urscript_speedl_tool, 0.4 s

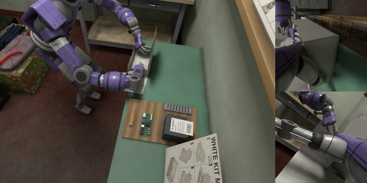R 47 928 815, 11 88 45, 17 -47 87, 89, tips 122 2 32, 20 105 124, 4 107 125, -12 107 121. L 117 880 991, 80 58 -15, 30 -16 94, 8, tips 14 -33 125, 21 -57 125, 5 -55 124, -12 -52 122. Base. Camera 1674, 4 81 58, 100 -5 0

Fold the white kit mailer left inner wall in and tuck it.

speedl(in_tool([0.000, 0.000, 0.000, 0.00, 0.00, 0.00]), a=5) # right
rq_move(59) # right
set_thumb([0.000, 0.000, 0.000]) # right
set_index([0.000, 0.000, 0.000]) # right
set_middle([0.000, 0.000, 0.000]) # right
set_ring([0.000, 0.000, 0.000]) # right
speedl(in_tool([0.003, 0.000, 0.003, 0.00, 0.00, 0.00]), a=5) # left
rq_move(255) # left
set_thumb([0.001, -0.005, -0.004]) # left
set_index([0.000, 0.003, -0.001]) # left
set_middle([0.000, 0.000, 0.000]) # left
set_ring([0.000, 0.000, 0.000]) # left
set_base([0.000, 0.000, 0.000])
